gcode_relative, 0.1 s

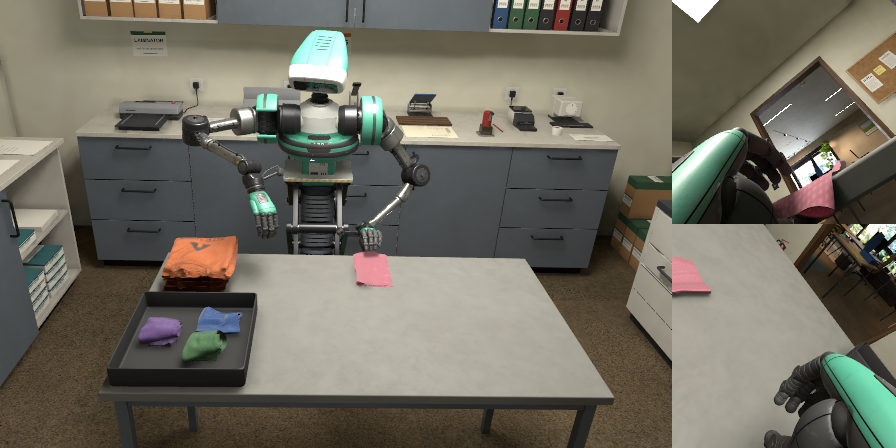R 543 -170 148, 1 0 -100, 88 48 0, 26, tips 15 27 124, 21 67 125, 4 68 125, -13 68 122, -27 70 110. L 429 177 10, 92 1 -39, -39 -1 -92, 39, tips 15 -20 124, 21 -74 125, 4 -74 125, -12 -73 122, -28 -75 109. Base. Camera 2249 -38 1012, -90 5 -44, 4 100 3

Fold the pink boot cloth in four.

T1 G91 G1 X0.0 Y0.0 Z0.0 A0.0 B0.0 C0.0 S25.8
T2 G91 G1 X-0.3 Y1.7 Z0.1 A-0.1 B1.1 C0.0 S34.1
T2 M100 (index) 0.0 2.1 0.0
T2 M100 (middle) 0.0 1.7 0.0
